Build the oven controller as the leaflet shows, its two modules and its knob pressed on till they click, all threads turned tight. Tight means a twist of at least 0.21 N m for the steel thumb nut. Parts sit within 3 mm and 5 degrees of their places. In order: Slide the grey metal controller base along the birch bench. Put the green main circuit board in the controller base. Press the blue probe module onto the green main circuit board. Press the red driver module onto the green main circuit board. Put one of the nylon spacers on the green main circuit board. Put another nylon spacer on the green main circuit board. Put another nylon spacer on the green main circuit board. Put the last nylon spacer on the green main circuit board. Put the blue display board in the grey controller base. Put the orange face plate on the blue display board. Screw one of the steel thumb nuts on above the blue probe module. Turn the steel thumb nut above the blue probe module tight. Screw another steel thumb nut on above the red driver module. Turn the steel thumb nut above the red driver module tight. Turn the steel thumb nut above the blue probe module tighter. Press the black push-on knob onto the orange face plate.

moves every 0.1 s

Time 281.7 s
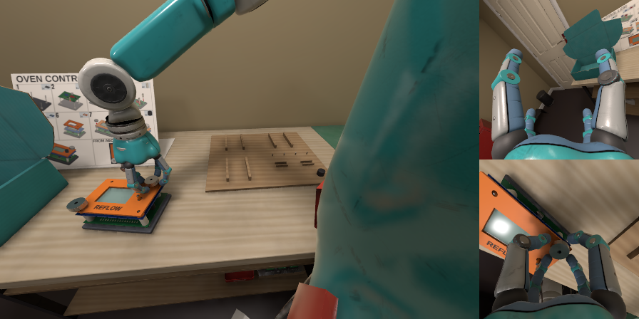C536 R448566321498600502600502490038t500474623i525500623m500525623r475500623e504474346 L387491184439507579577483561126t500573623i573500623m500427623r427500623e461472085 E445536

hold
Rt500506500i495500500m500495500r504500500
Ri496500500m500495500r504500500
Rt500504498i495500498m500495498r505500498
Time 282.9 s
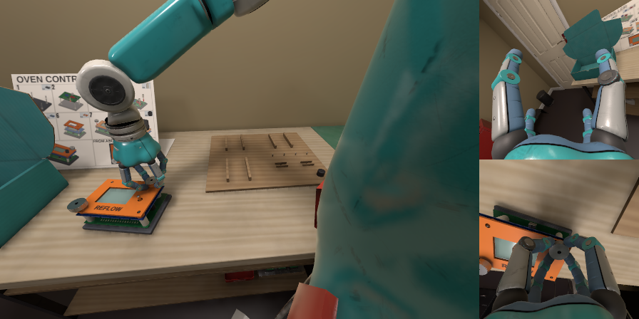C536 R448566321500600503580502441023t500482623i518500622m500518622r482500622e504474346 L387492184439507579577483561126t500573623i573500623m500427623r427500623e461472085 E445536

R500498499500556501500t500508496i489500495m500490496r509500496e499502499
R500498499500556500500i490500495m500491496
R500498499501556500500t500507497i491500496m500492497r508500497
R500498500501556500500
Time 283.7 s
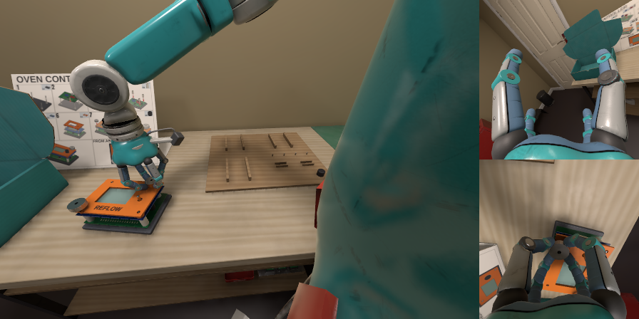C536 R448566321503600502433504426023t500482623i518500622m500518622r482500622e504477346 L387492184439507579577483561126t500573623i573500623m500427623r427500623e461472084 E445536

R500498500500556500500m500492497
R500498500500556501500
R500498500500556501500e504503502
R500498500500556501500
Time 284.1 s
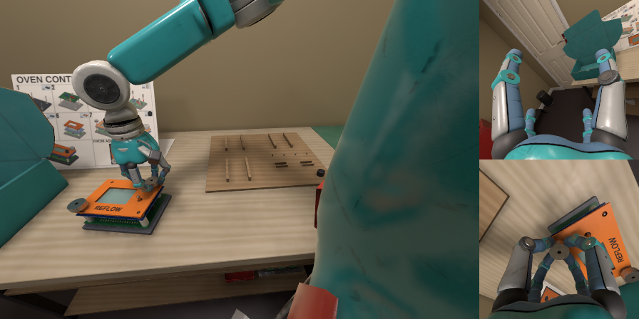C536 R448566321503600499400503499023t500482623i518500622m500519622r482500622e505479346 L387492184439507579577483561126t500573623i573500623m500427623r427500623e461472085 E445536

R500498500500556500500e502502501
R500498500501556500500
R500498500501556500500
R500498500500557501500e503501502
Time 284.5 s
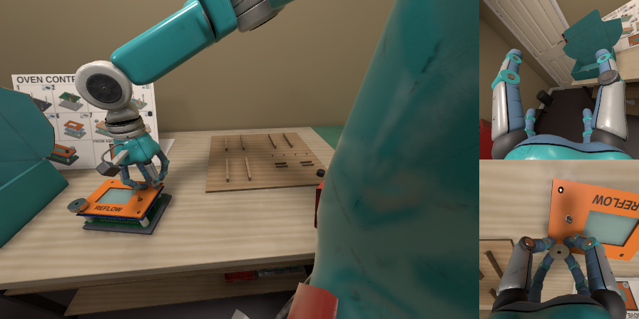C536 R448566321503600499425503566023t500482623i518500622m500519622r482500622e506480347 L387492184439507579577483561126t500573623i573500623m500427623r427500623e461472085 E445536

R500498500500556501500
R500498500501556501500i492500497m500493497r507500497
R500498500501557500500i491500496m500491496r509500496
R500498500500557501500t500509496i489500495m500490495r510500495e502502501
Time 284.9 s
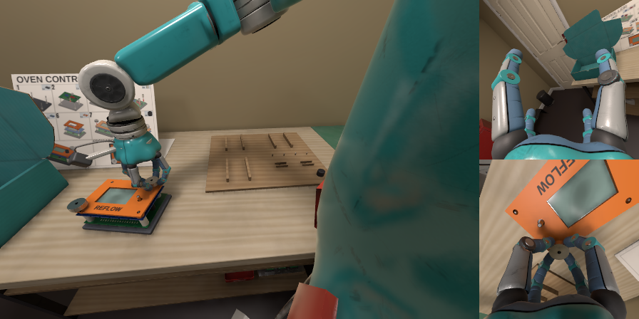C536 R448566321500600498498502600023t500482623i518500622m500519622r482500622e508481347 L387492184439507579577483561126t500573623i573500623m500427623r427500623e461472085 E445536

R500498500500556501500i488499494m500488494r512500494
R500498500500553501500
R500498500500548500500m500489495
R500498500500535500500
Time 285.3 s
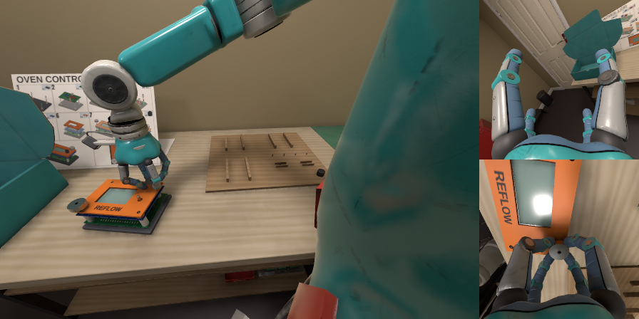C536 R448566321499600499573502569023t500482623i518500622m500518622r482500622e509483348 L387492184439507579577483561126t500573623i573500623m500427623r427500623e461472085 E445536

R500498500501517500500
hold
R500498500500501500500
hold
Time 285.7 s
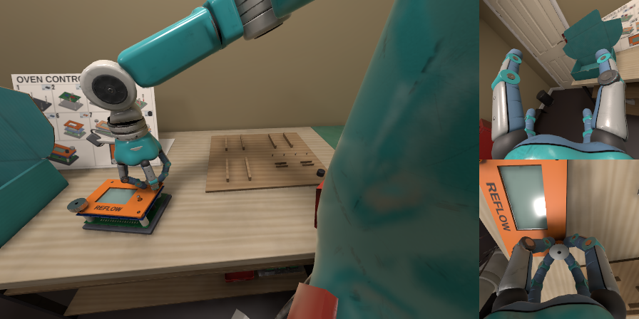C536 R448566321499600500578501563023t500482623i518500622m500519622r482500622e509483348 L387492184439507579577483561126t500573623i573500623m500427623r427500623e461472085 E445536

hold
R500498500500498500500t500505498i494500498m500494498r506500498 L498506496505497495500t500492500i491500500m500509500r509500500
R501498500500493500500t500501500i499500500m500499500r501500500 L496513493509494489500t500488500i488500500m500512500r512500500
R501498500500482500500t500498500i502500500m500501500r499500500 L495519491513493484500t500489500i489500500m500511500r511500500
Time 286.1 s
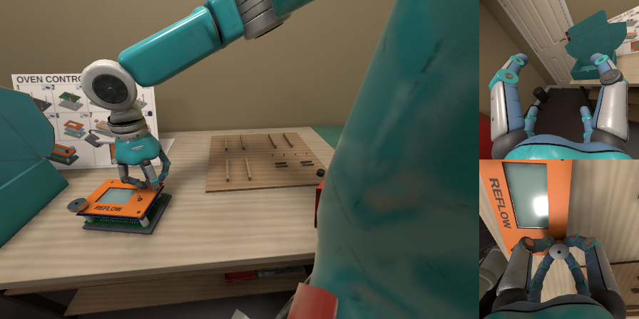C536 R448566321498600499572501569025t500481623i519500623m500519623r481500622e509483348 L385496182436506576571470563113t500563623i563500624m500437624r437500624e462474085 E445536

R501498500500470500500t500497500i503500500m500503500r497500500 L496525492516492481500t500491499i490500499m500510499r510500499
R501498500500458500500t500496499i504500499m500504499r496500499e498495500 L497530495519491478500t500494500i489500500m500511500r511500500
R500499500500450499500t500492500i508500500m500508500r492500500 L499534500520491476500t500495500i489500500m500511500r511500500
R500500500500446499500t500491500i509500501m500509501r491500501 L501537505521492475500t500495500i488500500m500512500r512500500
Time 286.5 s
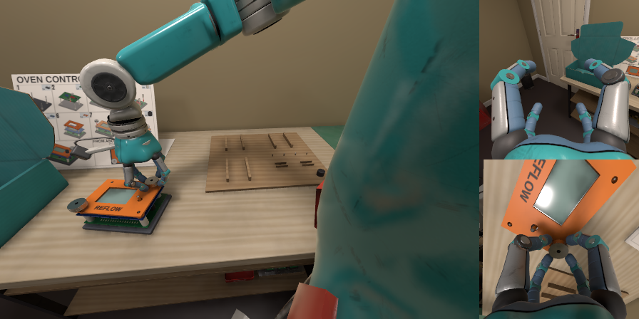C536 R448566321500600499516501599037t500474623i525500622m500525622r475500622e508481348 L384510180428508569547432556093t500555623i551500623m500449623r449500623e463486086 E445536

R500500499500445500500i507500501m500507501e497496499 L503538511521493475500t500493500i488500500m500512500r512500500
R500498500499445500500 L507538518521495475500t500492500i495500500m500505500r505500500
R500498500499445499500i502500500m500502500 L510537524521496474500t500492500i495500500m500505500r505500500
R501499500500445499500r499500500 L513536532521498474500t500492500
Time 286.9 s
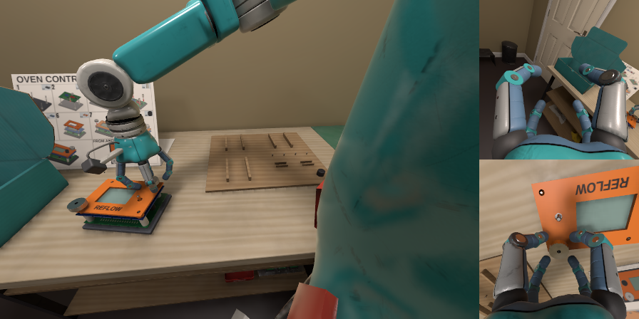C536 R448566321502600498438503579047t500470623i530500623m500530623r470500623e507480347 L387527189427514567511406531075t500546623i542500623m500458623r458500623e462502091 E445536

R501499500500445500500r499500500e495496498 L516534540520500474500t500499500i494500499m500506499r506500499
R500499500500445500500 L519530547519501474500t500485497i474500493m500526493r526500493
R500499499500446500500 L522526552517503475500t500497500i496500500m500504500r504500500
R501499499500446499500 L525521555515505477500t500498500i506500501m500494501r494500501
